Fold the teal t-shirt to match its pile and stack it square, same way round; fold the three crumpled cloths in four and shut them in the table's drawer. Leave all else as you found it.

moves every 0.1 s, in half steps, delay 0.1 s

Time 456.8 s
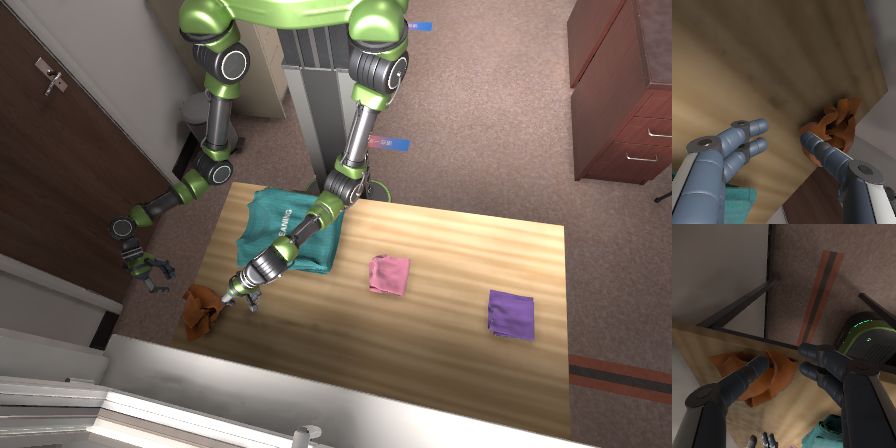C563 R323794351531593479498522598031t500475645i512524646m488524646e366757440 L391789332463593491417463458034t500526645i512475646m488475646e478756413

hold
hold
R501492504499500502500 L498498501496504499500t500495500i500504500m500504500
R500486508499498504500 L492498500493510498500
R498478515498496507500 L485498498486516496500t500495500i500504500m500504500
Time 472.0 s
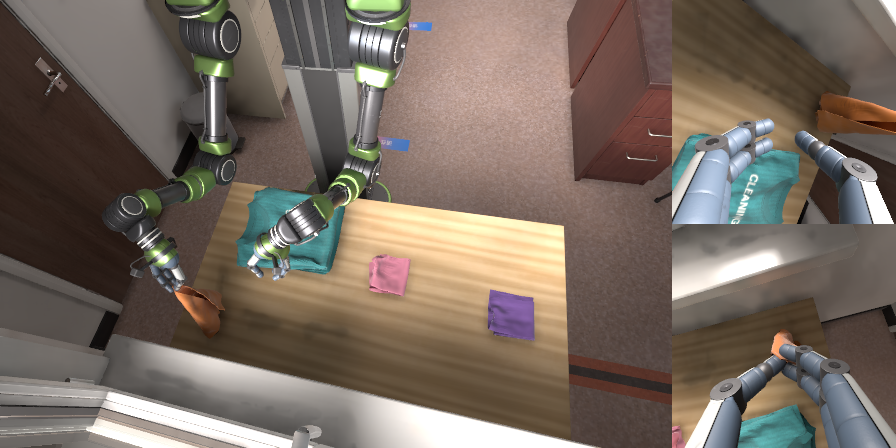C563 R365733328491591459407508536000t500493646i512504647m488504648e380732423 L426742337468591473408464488023t500520645i512481647m488481647e493744421

hold
L502496501
R502496501
hold
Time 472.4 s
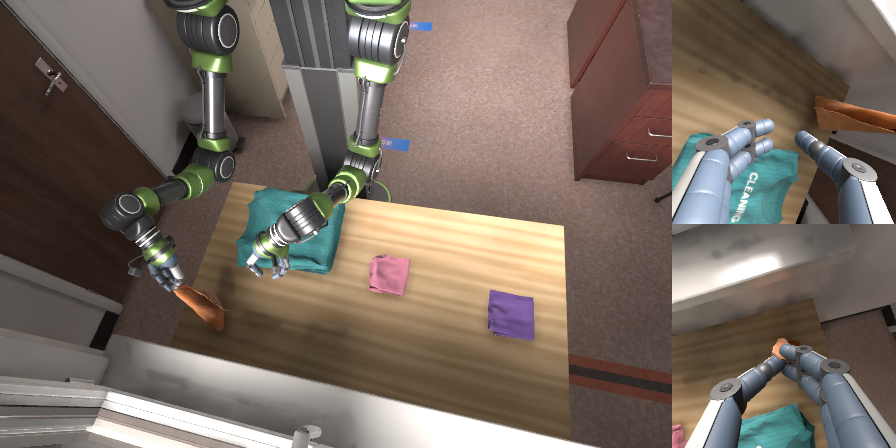C563 R365731328491591459407508536000t500493646i512504647m488504648e380730424 L426741337468591473408464488023t500520645i512481647m488481647e493742421

hold
hold
L501498502
hold
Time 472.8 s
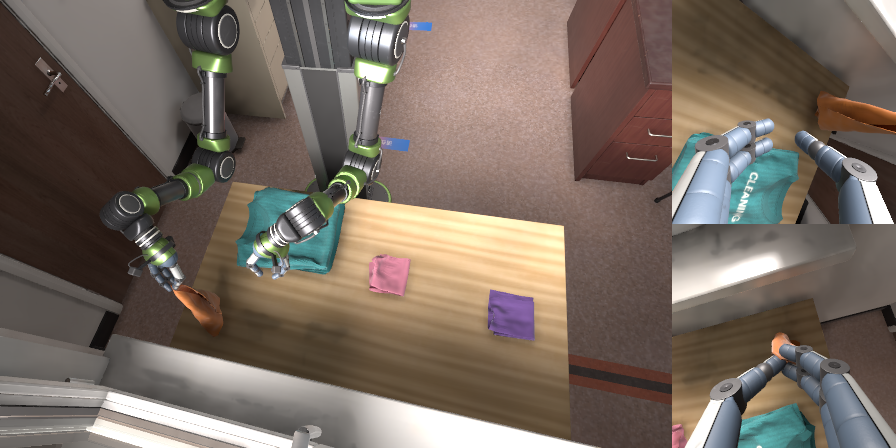C563 R365731328491591459407508536000t500493646i512504647m488504648e380730424 L426741338468591473408464488023t500520645i512481647m488481647e493742421

hold
hold
hold
hold
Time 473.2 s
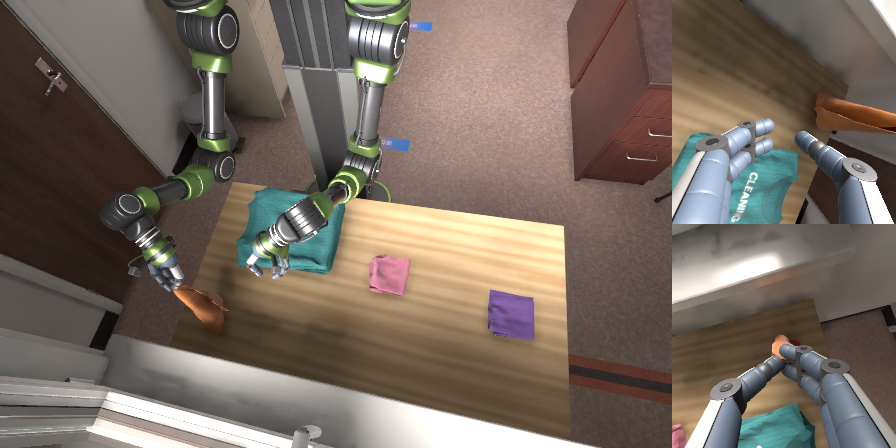C563 R365731328491591459407508536000t500493646i512504647m488504648e380730424 L426741337468591473408464488023t500520645i512481647m488481647e493742421

hold
hold
hold
hold
